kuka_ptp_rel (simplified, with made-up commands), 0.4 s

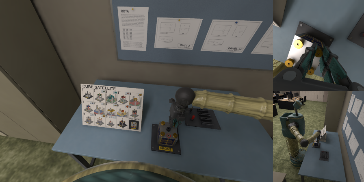R joints 90 43 80 128 84 82 67, 552 -77 137, 0 1 -100, 32 -95 0, 19. Torso joints 717. Base. Camera 129 24 750, 70 22 -68, 30 -95 0

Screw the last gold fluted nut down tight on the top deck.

PTP_REL {A1 -1.18, A2 0.08, A3 1.09, A4 -0.07, A5 -0.46, A6 0.77, A7 41.30}
GRIP(11.8)
SET_torso({t1 1.6})
